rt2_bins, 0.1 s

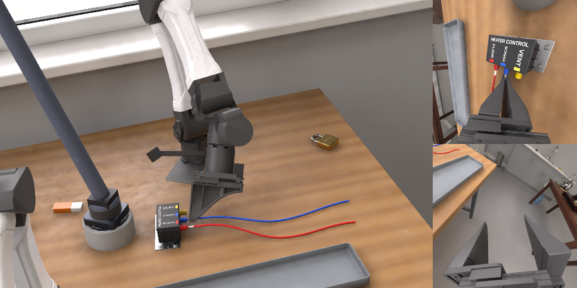R 284 -376 120, 76 55 -36, 64 -49 60, 75. L 153 67 29, 6 -60 -80, -34 74 -58, 3. Camera 684 -936 912, -35 77 -54, 93 36 -9

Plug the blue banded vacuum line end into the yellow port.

0 128 128 128 128 128 128 0 130 129 128 128 127 128 255
